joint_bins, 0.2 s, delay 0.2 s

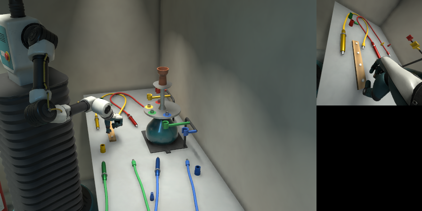R joints -37 35 122 33 -43 -8, 262 -298 52, 1 2 -100, 92 40 1, 12, tips 17 27 106, 17 66 108, 6 43 74, -10 40 66, -22 39 60. Torso joints 432. Base. Camera -576 -1507 922, 63 64 -44, 72 -70 1

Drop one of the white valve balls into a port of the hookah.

128 128 128 128 128 128 33 128 128 128 128 128 128 128 128 128 128 128 128 128 128 128 128 128 128 128
